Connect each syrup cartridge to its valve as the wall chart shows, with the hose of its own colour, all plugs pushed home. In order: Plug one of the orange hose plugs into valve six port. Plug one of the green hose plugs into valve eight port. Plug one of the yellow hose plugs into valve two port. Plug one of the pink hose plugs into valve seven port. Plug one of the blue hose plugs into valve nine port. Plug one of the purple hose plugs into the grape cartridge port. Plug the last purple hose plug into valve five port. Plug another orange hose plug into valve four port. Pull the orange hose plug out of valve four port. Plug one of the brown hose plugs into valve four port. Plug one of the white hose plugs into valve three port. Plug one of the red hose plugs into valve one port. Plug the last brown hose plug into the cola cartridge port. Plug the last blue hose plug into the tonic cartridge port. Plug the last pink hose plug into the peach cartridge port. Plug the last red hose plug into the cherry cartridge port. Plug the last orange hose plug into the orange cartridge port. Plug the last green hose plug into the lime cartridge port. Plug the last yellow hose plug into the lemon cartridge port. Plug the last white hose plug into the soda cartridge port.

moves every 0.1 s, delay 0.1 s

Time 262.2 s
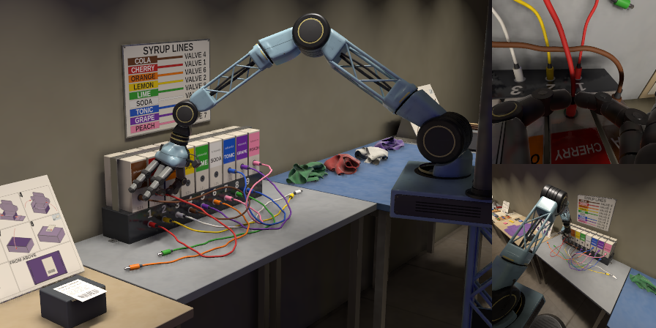C514 R432660789472596495442479421006t500484658i530619661m500513659r470623659e550533788

R499499502t500494500m500504501r500502498
Rt500495500r500503497
R504490499i500501499
R510478492500499500500t500499501
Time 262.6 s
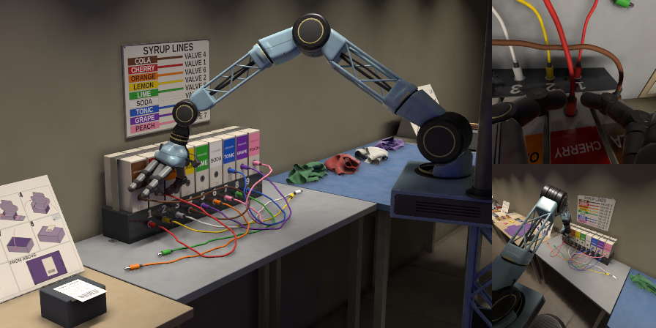C514 R432659790472596495442479421018t500478657i530624658m500519660r470622659e550533788

R516472477501496500500t500501501
R518475461501491499500
R508486450501484498500t500502500
R493495448502478497500
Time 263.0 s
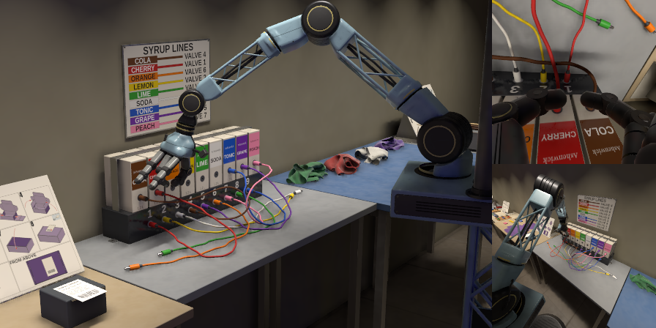C514 R438649778473596494449480416017t500478658i530625657m500519660r470622659e555524784

R483501449502475497500
R479502449502474497500
R480500449502474498500
R480501449502475498500
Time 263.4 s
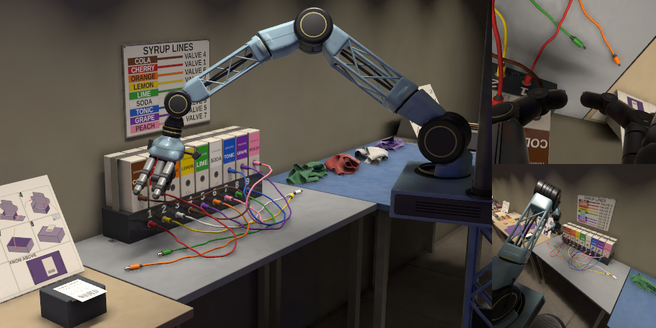C514 R431649756480597489483485403016t500479658i530625657m500519660r470622659e549529779

R480502450503475499500
R480503449503475499500
R482514452503476499500
R483530457502478500500
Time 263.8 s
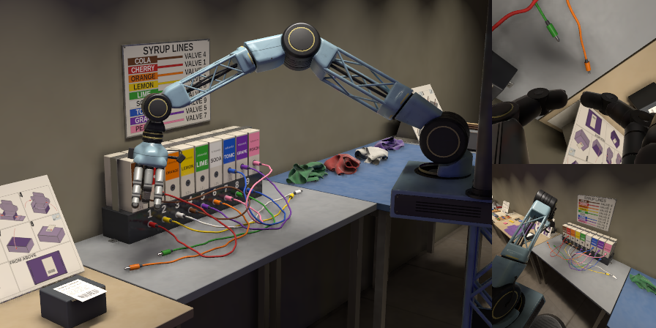C514 R423650734487598486520489403016t500479658i530625657m500519660r470622659e538541771

R487548468502482500500
R491558479501487501500
R495555487501492501500
R497543493500495501500
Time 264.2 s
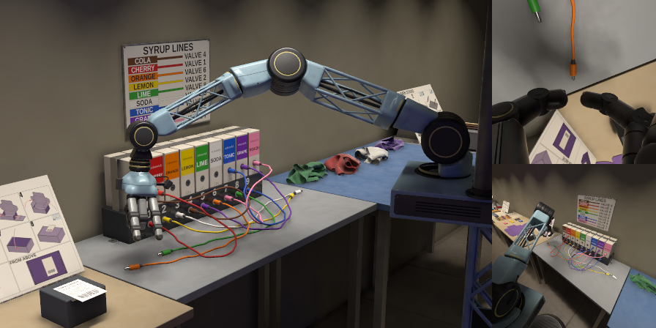C514 R418671722492599487543491410016t500479658i530625657m500519660r470622659e528558763

R499524496
R500509499
R500500500500500501500
hold
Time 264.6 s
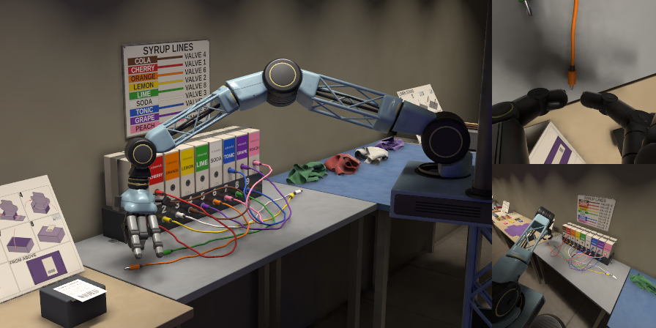C514 R417679720492599486546491411016t500479658i530625657m500519660r470622659e525566761

R500500501
R503507502
R507517503499500499500
R510527505499500498500
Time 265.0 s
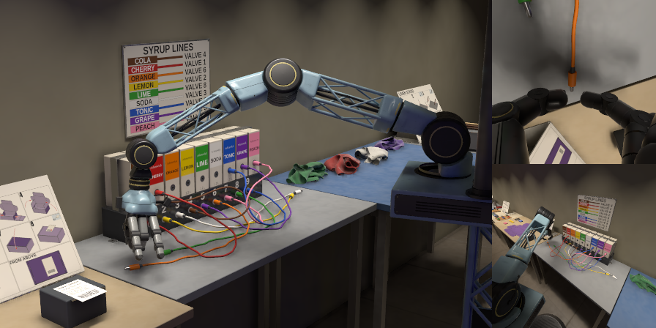C514 R418681720492599486546492411016t500479658i530625657m500519660r470622659e525566761

R512531506498500498500
R511526505
R507515504499500499500
R504507502
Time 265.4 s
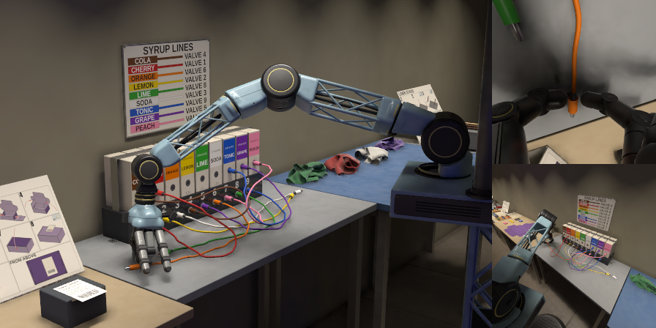C514 R422693722494599484546489412016t500479658i530625657m500519660r470622659e524571765

hold
hold
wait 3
R500501499
R500502499
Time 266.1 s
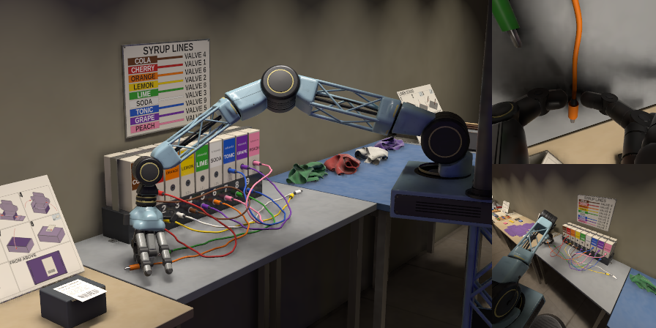C514 R423694723495599484545488412016t500479658i530625657m500519660r470622659e524572765

R500503499
R500502500499500500500m500499500r500503497
Rt500504500m500496500
Rm500495500
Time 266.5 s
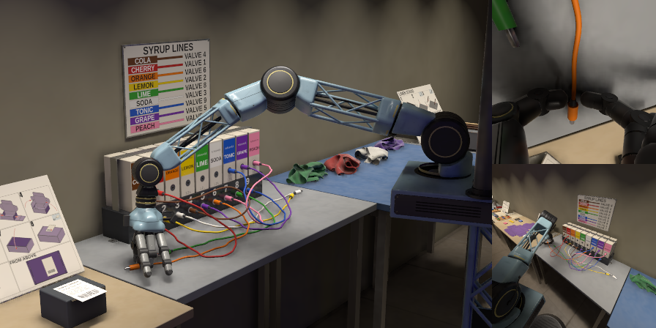C514 R423695722495598484545488412016t500480658i530625657m500519660r470622659e524572765

Rt500504500m500495500r500503497
Rt500503501m500495500
Rt500503501m500495500
Rt500503500m500495500
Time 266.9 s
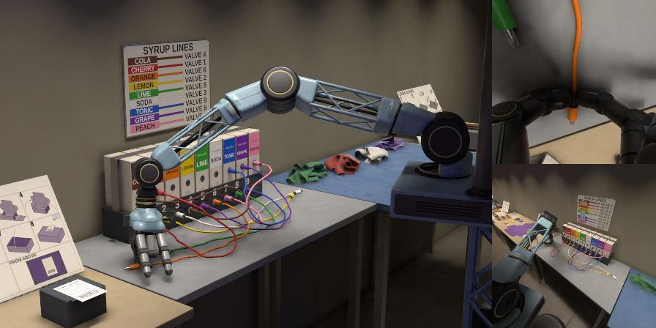C514 R423695722495598483546487412006t500484657i530625657m500513660r470621660e524572766

R500501500t500504500m500495500
Rt500504500m500494500
R500502500t500501499m500497498
Rt500503498i500495504m500494496r500501499
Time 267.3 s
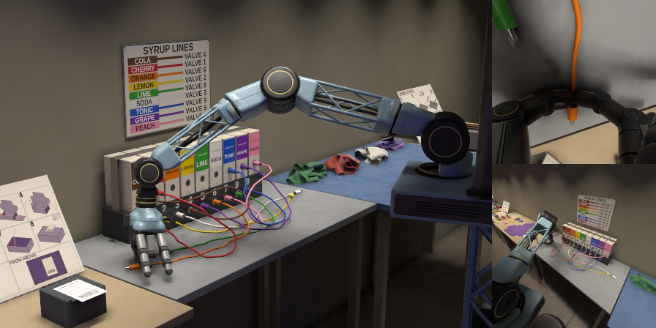C514 R423695722495598483545488412001t500486659i530625657m500510662r470621660e524572766

Rt500504498i500493506m500493496r500497503
Rt500504498i500493506r500494504
Ri500492506r500494504
Ri500492506r500494505
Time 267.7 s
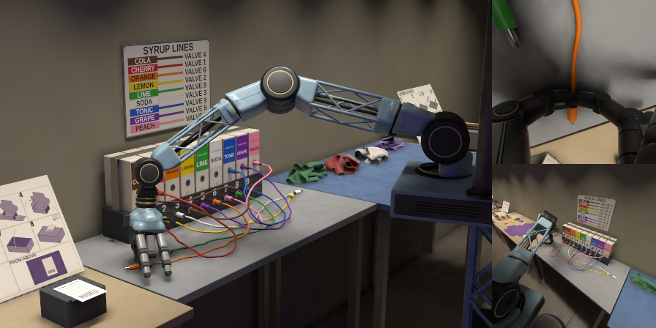C514 R423695723495598483545488412000t500486658i530619662m500510661r470617664e524572765

Ri500492506r500492505
Ri500492505r500492505
R500500500i500493504r500495503
R505493496t500507497i500496502m500488494r500496502
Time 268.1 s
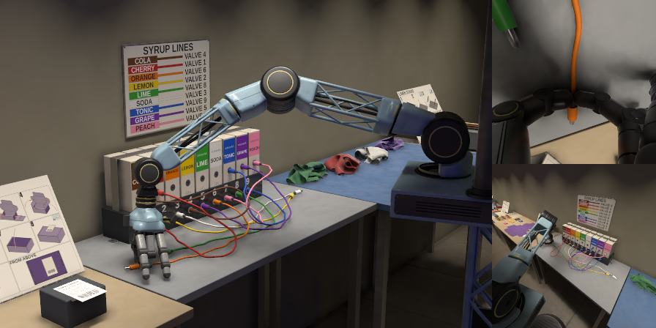C514 R423695723495598483546488412000t500486658i530609669m500510661r470607670e524572765

R511483491t500509495i500495502m500485491r500496502
R522475482498500500500t500506497i500495503m500490494r500496502
R533474474496500499500t500503498m500494497r500497502
R542479468495500499500i500501499r500501500
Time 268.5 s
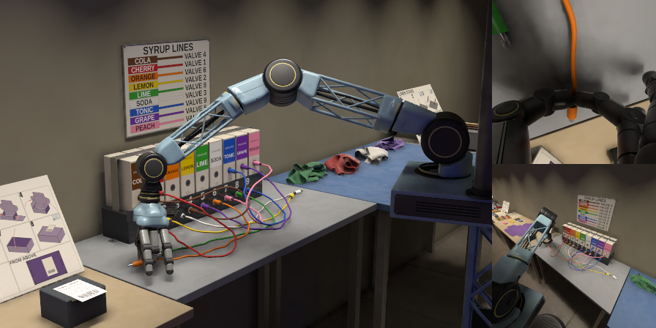C514 R428689718494598482545487412000t500486658i530602672m500509660r470603672e526565766

R545484465494500499500i500505497r500504498
R548487468494502499500i500507496r500506496
R550488474494506500500i500507496r500507496
R552486485495511501500i500506496r500506496
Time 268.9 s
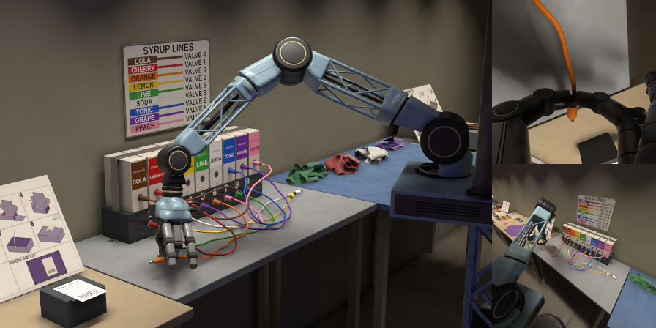C514 R446682704494597475544480413000t500486658i530605671m500509661r470605671e533549768

R552484497496516502500i500505497r500505497
R547485508498519503500i500504497r500503497
R542487515499521504500i500503498r500503498
R537488519500521504500
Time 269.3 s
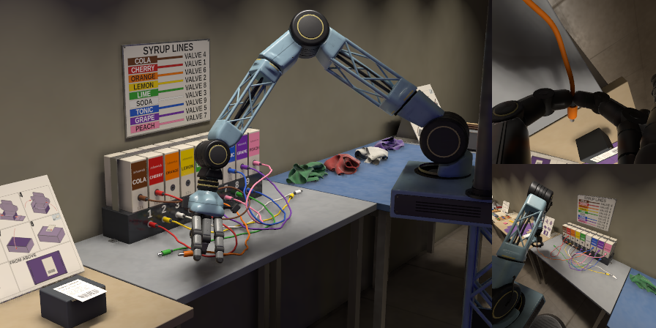C514 R467676702484595472525477406000t500486658i530612667m500509661r470612667e545529767

R535488522501521503500i500502499r500502499
R533488524502520502500
R531488527502520502500
R528489530502521502500
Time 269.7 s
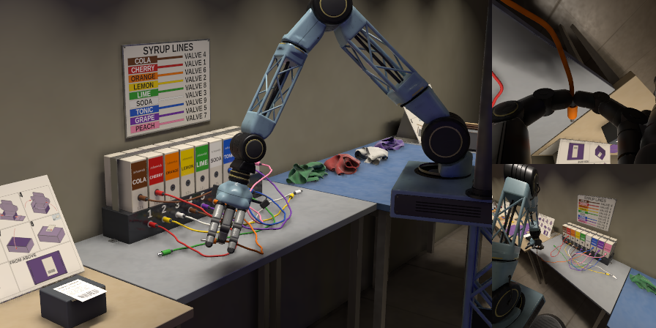C514 R482671711471594480496478403000t500486658i530615665m500509661r470615665e559511755

R526489533502521501500
R524490536502521500500
R522491540502521500500
R517490545501520500500
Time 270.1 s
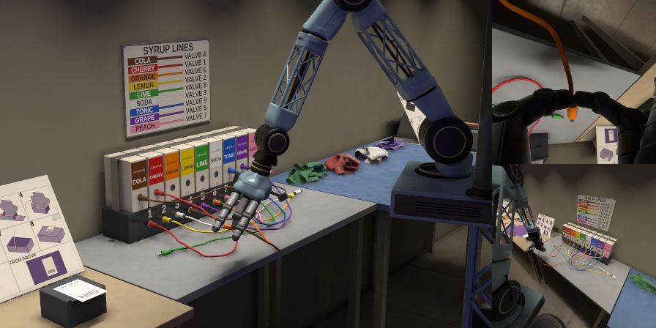C514 R493666725464593491467478408000t500486658i530615665m500509661r470615665e571500743

R511488549501519499500
R501487551500515498500
R491486548500510498500e508496520
R482486547500506497500e503500523
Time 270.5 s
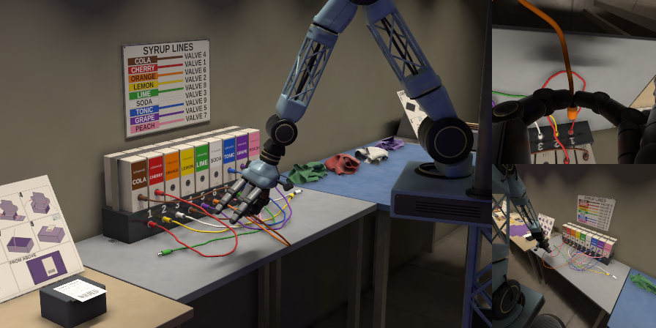C514 R498661745464593500444478420000t500486658i530615665m500509661r470615665e579495744

R475486544499503497500i500499501r500499500e499503525
R468487544498500497500i500497502r500498501e494507529
R464490543497499497500i500496503r500496502
R460494543497499496500r500496502
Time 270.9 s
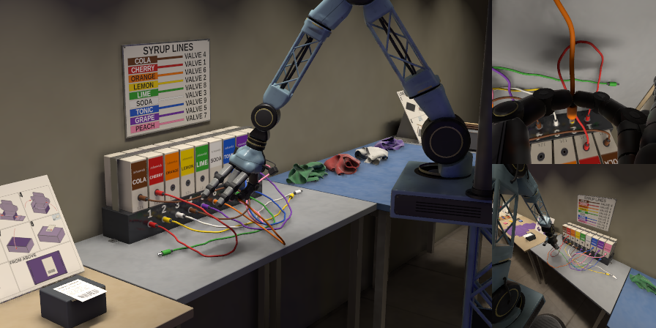C514 R488655764468595501439479424000t500486658i530614666m500509661r470613666e578497755

R458500541496499495500i500498501
R456506538496499495500r500499501
R456512537496499496500i500498501r500499501
R460515532497499497500
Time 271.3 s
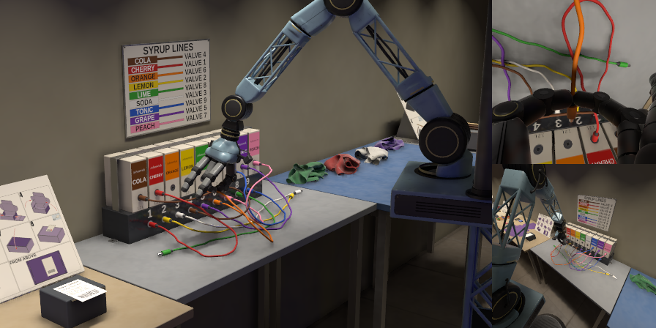C514 R471655782475597495438480424000t500486658i530610668m500509661r470610668e569506770

R469515525r500500501
R480512516i500501500r500501500
R491506507500500501500i500501500
Ri500499500
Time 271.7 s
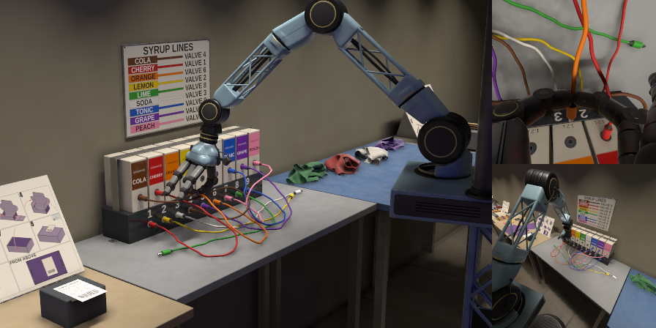C514 R458661792478597492438480424000t500486658i530610669m500509661r470610668e558519778

Ri500500499
Ri500500499r500499500
Ri500499500
R500499501r500499501
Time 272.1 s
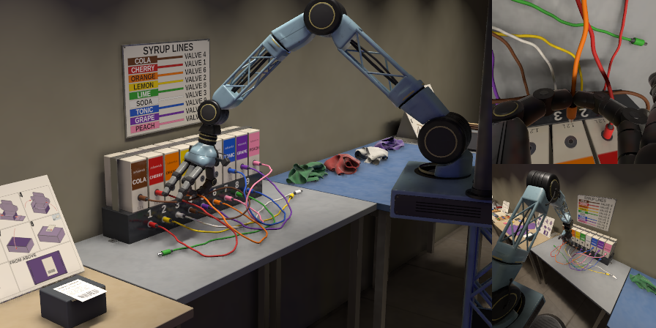C514 R457661793478597492439480424000t500486658i530609668m500509661r470609669e558519779

R494497505500500501500i500499501
R487494512
R483493516501499502500r500500499
R482493516r500501499
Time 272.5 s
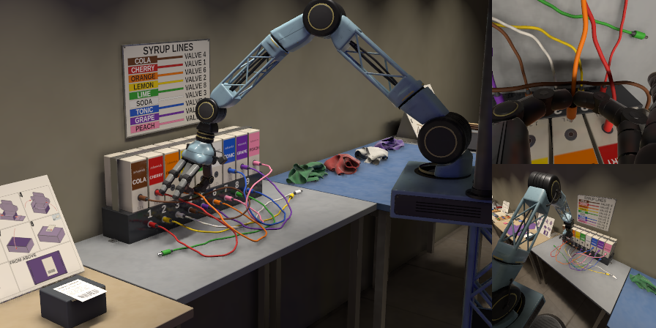C514 R453660796477597492439479424000t500486658i530608669m500509661r470609669e557520780

R488495510r500500499
R495498505r500499500
R500499501501500501500
hold
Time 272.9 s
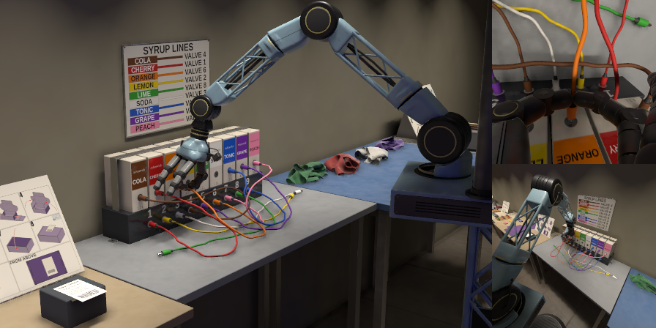C514 R449658800476597493440479423000t500486658i530608669m500509661r470608669e556523782

hold
R498502501
R496504502
R495505503
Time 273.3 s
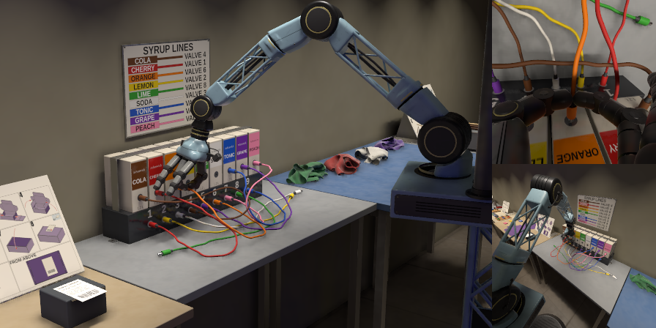C514 R449659800475597493440479423000t500486658i530608669m500509661r470608669e556523782

R495504503
R496503503501499501500
R497502502502498502500
R498500502501498502500r500501500
